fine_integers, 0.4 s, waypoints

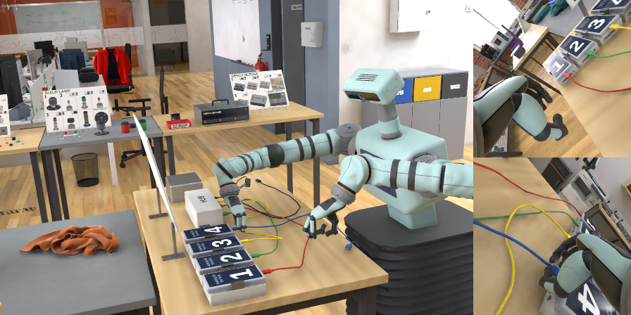R 621 -5 31, 0 0 -100, 0 100 0, 4, tips 15 28 90, 16 51 91, 6 37 59. L 500 334 132, 0 0 -100, -100 0 0, 14, tips 14 -21 90, 14 -58 92, 5 -36 63. Base. Camera 1007 1390 696, -26 -93 -28, -96 28 -5
62139,-494,3088,-21,-31400,-4,361,1540,2767,9021,1594,5075,9140,566,3700,5891,49997,33410,13180,22202,-22184,58,1409,1445,-2058,9043,1406,-5830,9157,537,-3625,6269,0,0,0

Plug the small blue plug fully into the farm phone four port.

61709,-521,4533,-20,-31373,-4,605,1389,2595,9117,1477,5171,9131,566,3640,6235,50011,33405,13164,22196,-22179,47,1402,1452,-2016,9134,1402,-5835,9152,535,-3626,6280,-30,-14,1
